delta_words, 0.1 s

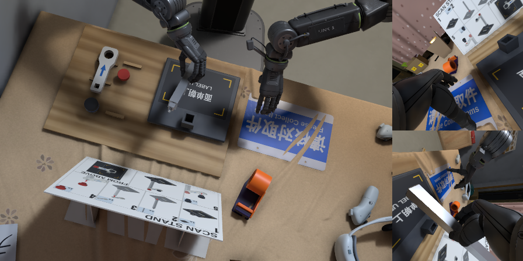R 68 970 469, -18 81 -56, 94 -3 -35, 16, tips 12 25 104, 18 53 105, 3 54 105, -11 54 103, -24 49 92. L 287 1046 447, 0 100 0, 8 0 100, 81, tips 13 10 103, 18 -89 104, 3 -90 105, -11 -90 102, -24 -88 86. Base. Camera 1164, 9 95 30, 100 -9 0

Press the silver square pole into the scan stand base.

R right 3 up 15 near 18 tipnear 10 ccw 1 tipleft 3 close 15t504534483i499482493m501490496r501493498l501500500 L right 0 B500500500
